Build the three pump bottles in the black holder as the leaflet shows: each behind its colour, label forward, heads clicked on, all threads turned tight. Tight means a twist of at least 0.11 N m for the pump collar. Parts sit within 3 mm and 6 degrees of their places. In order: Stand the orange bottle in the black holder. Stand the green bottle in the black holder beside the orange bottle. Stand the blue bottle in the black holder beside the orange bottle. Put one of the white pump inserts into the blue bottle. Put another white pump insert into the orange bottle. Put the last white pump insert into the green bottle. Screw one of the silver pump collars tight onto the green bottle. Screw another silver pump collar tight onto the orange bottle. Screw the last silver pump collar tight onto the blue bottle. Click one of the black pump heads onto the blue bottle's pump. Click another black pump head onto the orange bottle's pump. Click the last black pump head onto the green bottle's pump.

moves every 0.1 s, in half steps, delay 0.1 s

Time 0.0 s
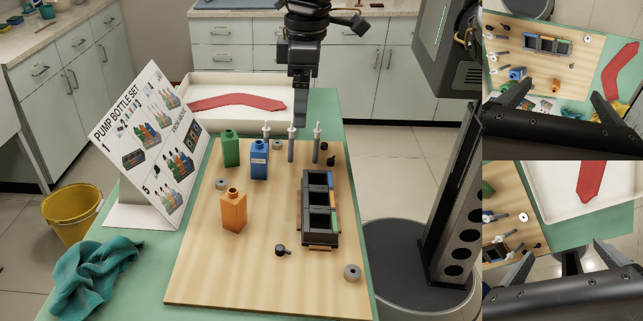C536 R546602523500600500519500598110e585494561 L525578399500600500481500402110e584499377

hold
B501500506
B504500521
L500500498 B507500540
R498500496 B508500552
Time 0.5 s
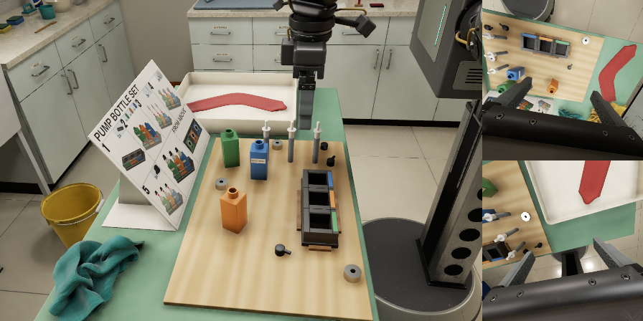C536 R544602520500600500515500599110e583494560 L528578395500600500485500401110e586499376

L501502492 B508500550
B506500536
L502498504
hold
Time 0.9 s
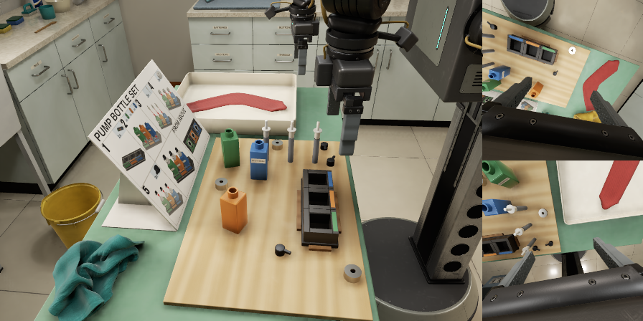C536 R539602505500600500503500600110e572494550 L539579378500600500497501400110e599499368

R501500510
hold
hold
hold
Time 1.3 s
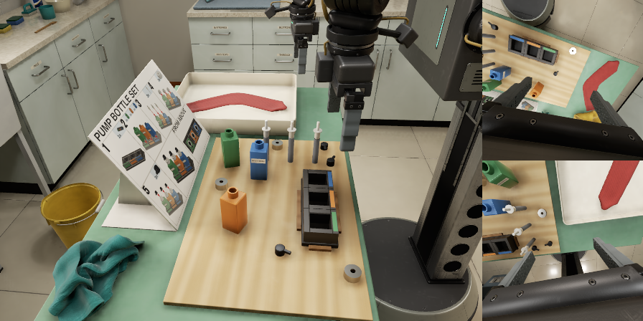C536 R539602507500600500503500600110e571494550 L538578380500600500497500400110e599499368

hold
hold
hold
hold
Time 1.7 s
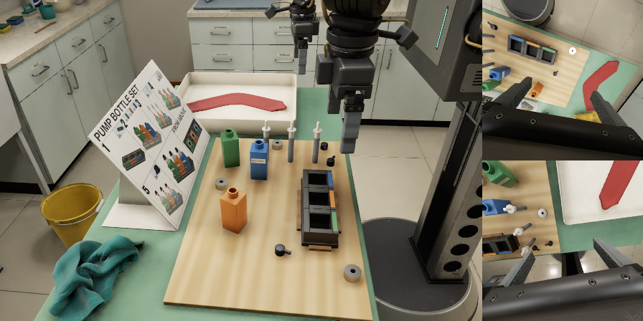C536 R539602506500600500503500600110e571494550 L538578380500600500497500400110e599499368

L501500494
L503498488502500502500
L504496480502500504500
L506494474501498508500
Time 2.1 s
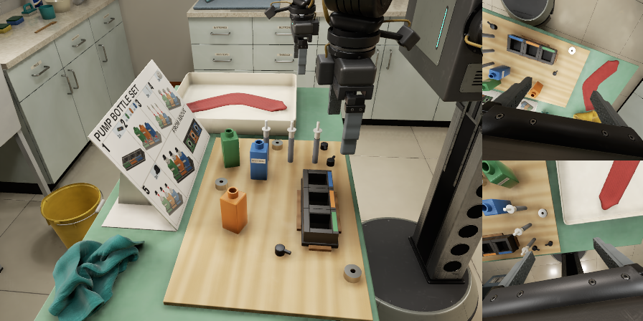C536 R539602506500600500503500600110e571494550 L538578379499600501497501400110e600499367

L509494467501498508500
L511494461503498510500
L512494455503500512500
L514498451503500512500
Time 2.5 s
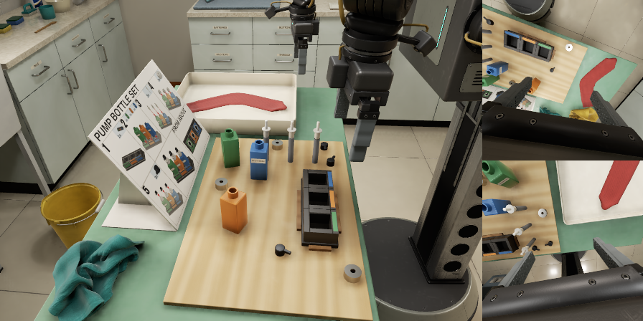C536 R539602506500600500503500600110e571494550 L540577372493600502498502400110e606501362

L517502447503500514500e551524464
L519506445505500514500
L519510445507502517500
L519518447507504517500
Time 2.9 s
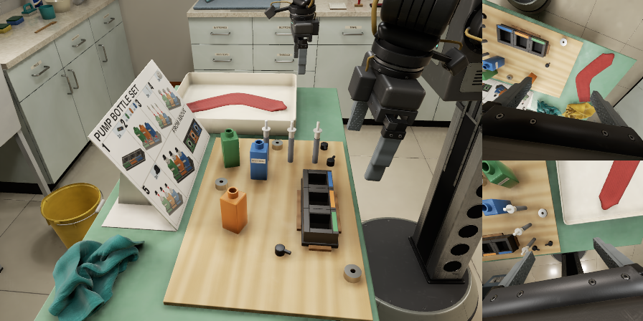C536 R539602506500600500503500600110e571493550 L543578362484599505497505400110e616506355

L516526451507506517500
L512534457507506517500
L507540464506508519500
L500546472506512519500
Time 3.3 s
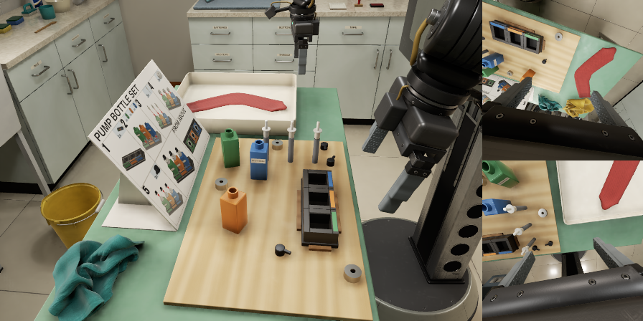C536 R539602506500600500503500600110e571494550 L546583352472595511493509401110e626519346

L493552483506516519500
L482558496506518519500
L469560513504522518500e496598476
L458558527502524518500e479598482
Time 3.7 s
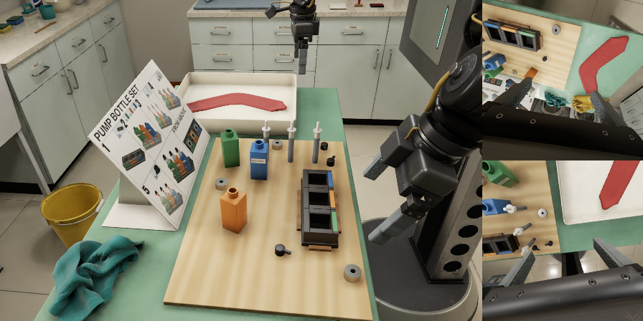C536 R539602506500600500503500600110e571494550 L544594350462590519480512403110e631537339

L446554544502528520500e465602487
L435548559502532520500
L425540574500536520500e436588503
L420536590500536520500e423578510
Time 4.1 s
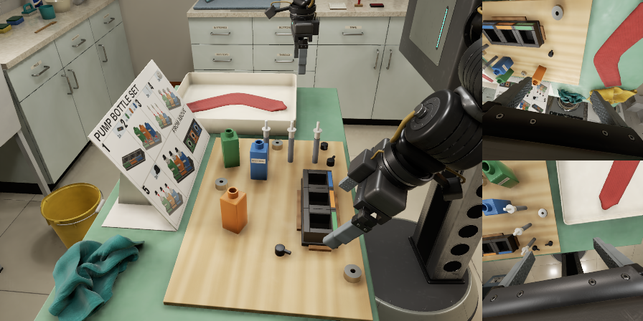C536 R539601506500600500503500600110e571494550 L533604359455585529460510409110e625556337

L413526607500538518500e410564520
L415522623503538512500e395552529
L418514634505536506500e390530537
L426510644508536501500e384514546
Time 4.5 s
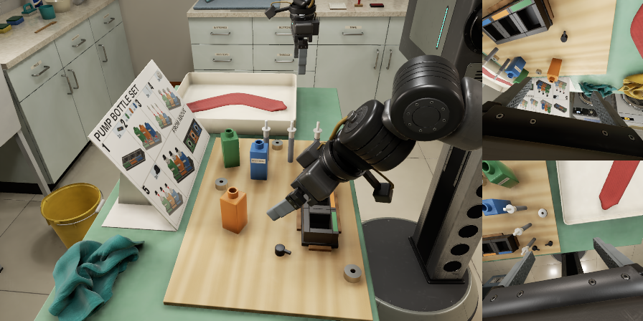C536 R539602506500600500503500600110e571494550 L517609380456580542437506423110e608569340

L435504645506534497500e385500554
L448500644505532492500e384484560
L456498637501528488500e388468567
L468494620495524486500e400450568
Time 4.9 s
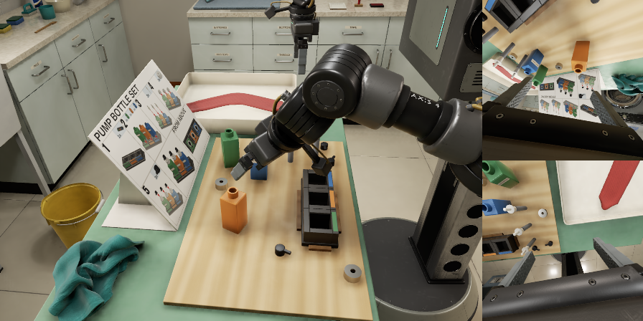C536 R539602506500600500503500600110e571493550 L504610408469579553422511439110e584570350

L477494600489518483500e412438569
L485496577485512483500e428432564
L491496557481506482500e438430567
L493496536477502482500e451424562
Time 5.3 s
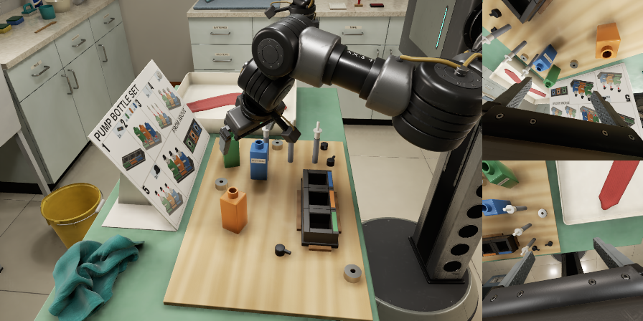C536 R539602506500600500503500600110e571494549 L500610426485585550417516447110e567559364

L494494518475496484500e461426559
L494492499475492486500e471428554
L495488486475490486500e480432548
L496488472475486488500e488432543
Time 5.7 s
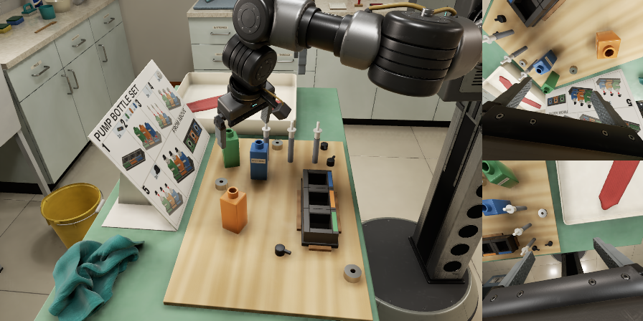C536 R539602506500600500503500600110e571494550 L499608429493593536420516442110e558545375

L497486462475484490500e493440538
L500486454477482492500e497446532
L500486448479480492500e500452528
L501486446479478492500e502456526
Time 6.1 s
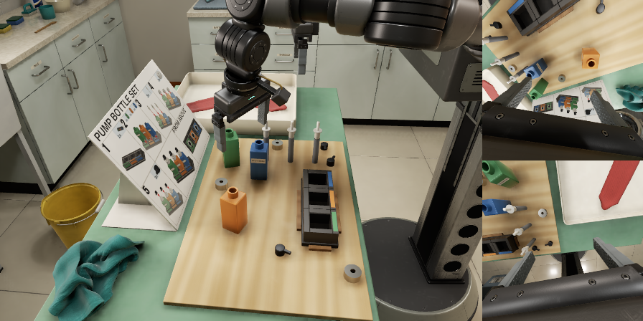C536 R539602506500600500503500600110e571494550 L498606421497598520428512432110e557533382

L500484448480480494500e504462520
L502484452484482497500e505468514
L504484454486482497500e505472512
L504486458488484497500e505476512
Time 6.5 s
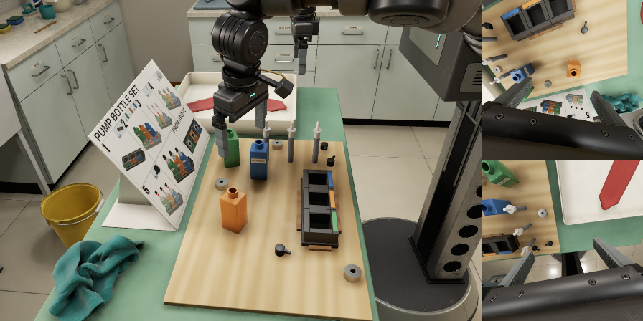C536 R539602506500600500503500600110e571494550 L498603411499600508438505422110e557525386

L503486466490486497500e503482510
L502488474492490499500e503484508
L504492482494492499500
L503496488496496500500
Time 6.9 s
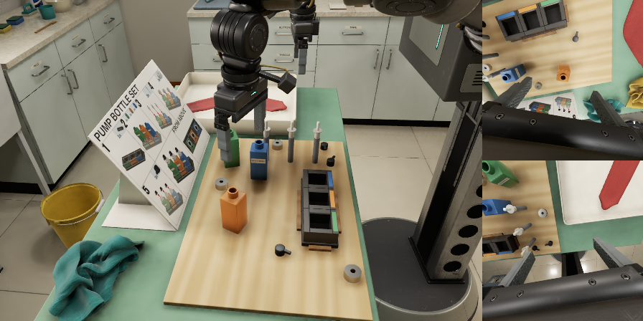C536 R539602506500600500503500600110e571494550 L499600405500600501445501416110e558521388

hold
L500498498
hold
hold
L485522511500500500460
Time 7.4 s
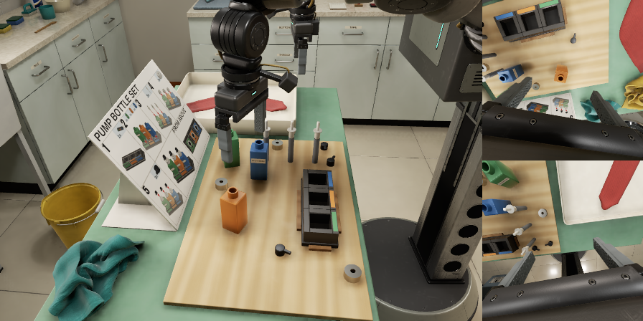C536 R539602506500600500503500600110e572494550 L499600404500600500446500416110e559521388

L470548520500500500460
L466584523498500500460
L470604518498500500469
L481606510500500500500
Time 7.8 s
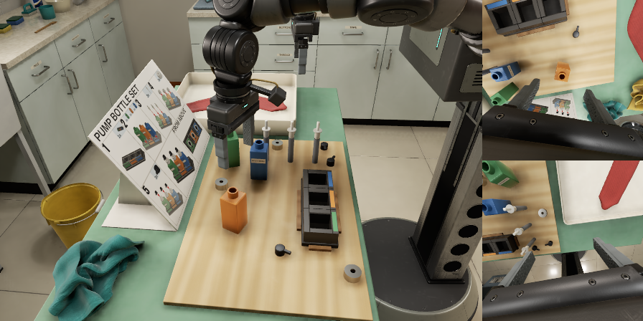C536 R539602506500600500503500600110e572494550 L494611407500600500446500416076e554526392

L490588505
L498562502
L500542500
L500520502
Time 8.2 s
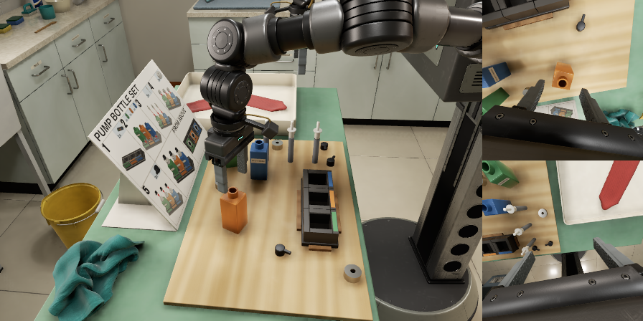C536 R539602506500600500503500600110e572494550 L492627408500600500446500416066e550538393

L500508502
hold
hold
hold
hold
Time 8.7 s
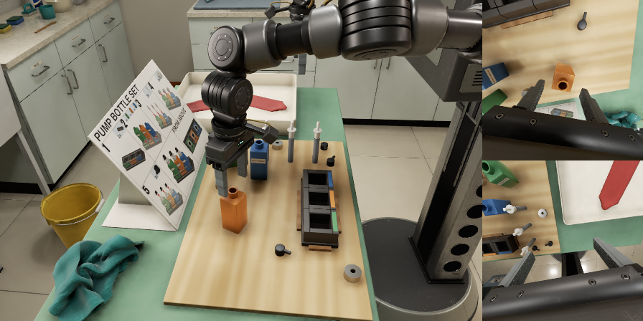C536 R539602506500600500503500600110e572494550 L492629408500600500446500416066e549539393

L498526500500498500500
L498554500500496500500
L498576500
L498576500
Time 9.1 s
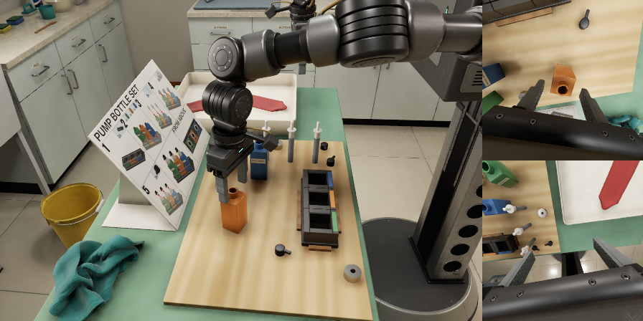C536 R539602506500600500503500600110e572494550 L492635408500600500448500415066e548543393

L500560500e494552496
L502542500
L502520500
hold
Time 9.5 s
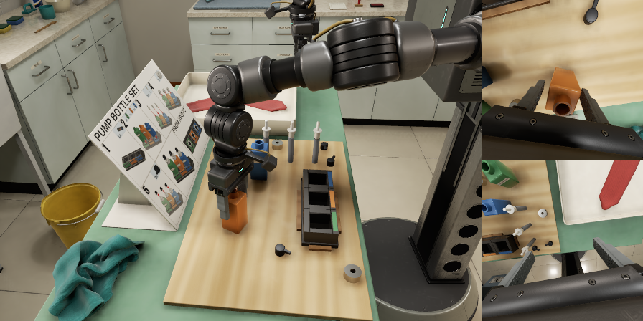C536 R539602506500600500503500600110e572494550 L492646408500600500448500415066e547552393

hold
L500500500500500500476
hold
hold
hold
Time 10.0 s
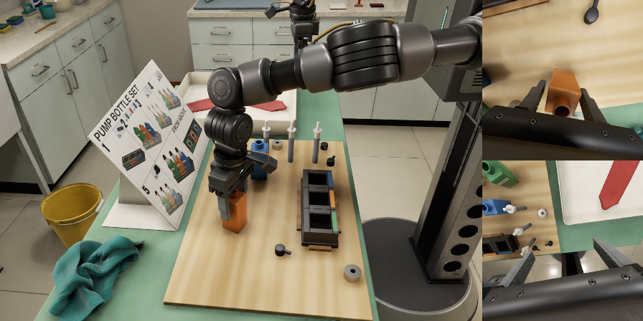C536 R539602506500600500503500600110e572494550 L492647408500600500448500415055e547553393

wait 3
L500498502500500500497
hold
hold
L500500500500500500497
L500500500500500500497
L502500500500500500497
hold
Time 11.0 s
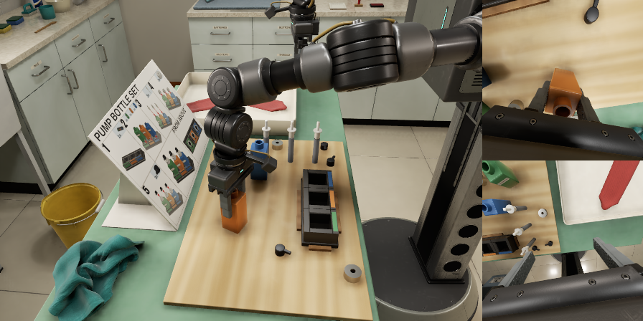C536 R539602506500600500503500600110e572494550 L492646408500600500448500415045e547553393

hold
hold
L504474500500502500500
L516452503500510500500
L547438510500532500500
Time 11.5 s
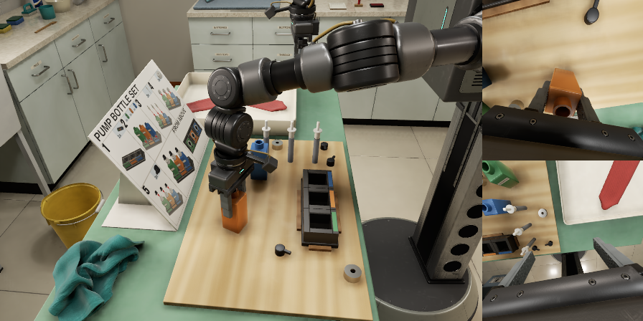C536 R539602506500600500503500600110e572494550 L492646408500600500448500415045e547552392

L585446515500556500500
L613458520500572500500
L625472523500580500500
L626482525500582500500e549466442
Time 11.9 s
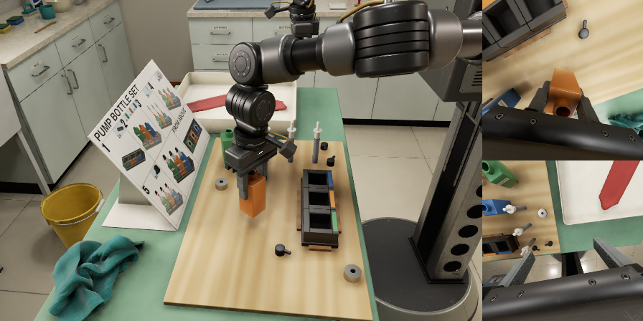C536 R539602506500600500503500600110e572494550 L505635411500600500424500435045e555543381

L620484524500580498500
L609484521500570498500
L595488520500562498500
L579492517500552498500
